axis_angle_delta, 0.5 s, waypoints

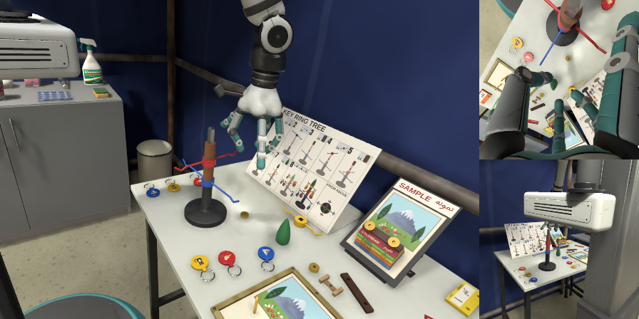R 490 -236 1012, -1 3 -100, 95 -30 -2, 45, tips 0 -30 146, 111 -36 131, 18 24 147, -18 25 147, -113 -37 129. Base. Camera 35 -673 1291, 62 64 -45, 76 -64 11

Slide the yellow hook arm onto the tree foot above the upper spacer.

position: 11.0 -7.6 -12.7; rotation: -0.10 -0.30 0.95 9.0; gripper: 4.5; thumb: 0.0 0.0 0.0; index: 0.3 -0.1 -0.3; middle: 0.0 0.0 0.0; ring: 0.0 0.0 0.0; little: 0.1 0.0 0.1
base: 0.0 0.0 0.0
